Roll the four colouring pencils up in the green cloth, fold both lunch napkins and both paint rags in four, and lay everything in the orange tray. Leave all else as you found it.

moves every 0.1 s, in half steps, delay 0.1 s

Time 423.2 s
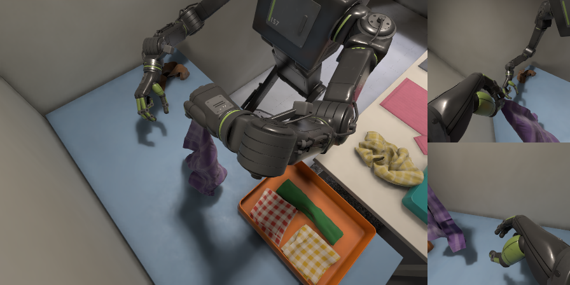C562 R466666364542570442431483430040t515520624i524574625m506574626r490540566l479539560e488659478 L505603322482594529551535421000t516458622i523444624m506446624r490457556l478458551e574607323

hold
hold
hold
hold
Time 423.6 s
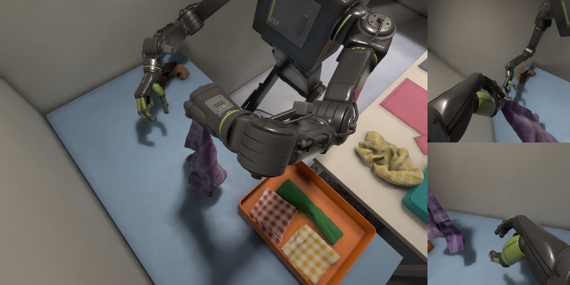C562 R466666364542570442431483430040t515520624i524574625m506574626r490540566l479539560e488659478 L505603322482594529551535421000t516458622i523444624m506446624r490457556l478458551e574607323

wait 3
R513496497498500494500t500504500i500496500m500495499
R525494490495502488500t500505500i500495500
R540490483493502482500m500495500
R550488479491504476500t500503500i500495500m500496500 L504498502
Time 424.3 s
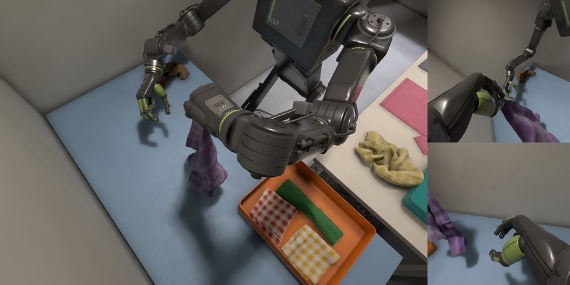C562 R468666363544567440430485431033t515523624i524571625m506571625r490540566l479539560e489660477 L505603322482594529551534421000t516458622i523444624m506446624r490457556l478458551e574607323

R556488477490504475500t500503500
R553488477490504475500t500501500i500499500m500499500
R548490479490504475500t500506499i500498499m500497499r500500498l500500499
R540494483491502476500t500501500i500499500m500499500r500500499
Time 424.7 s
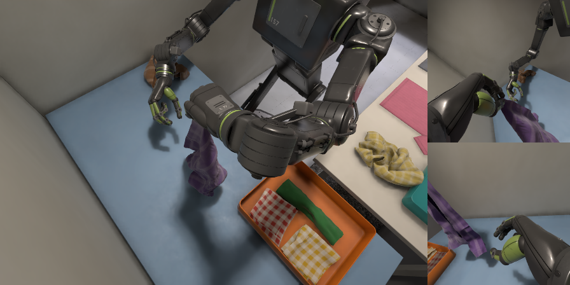C562 R480663357554553434426493434026t515526624i524567625m506567625r490540566l479539560e495665474 L505603322482594529551535421000t516458622i523444624m506446624r490457556l478458551e574607323

R534496485493502482500t500507498i499496499m500496499r500500498l500500498
R529498484494502489500t500498501i500502501m500501501r500500501l500500501
R526498484496500495500t500504500i500499500m500498500r500500501l501500500
R524500483497500497500t499497501i501502501m500502501l501500501
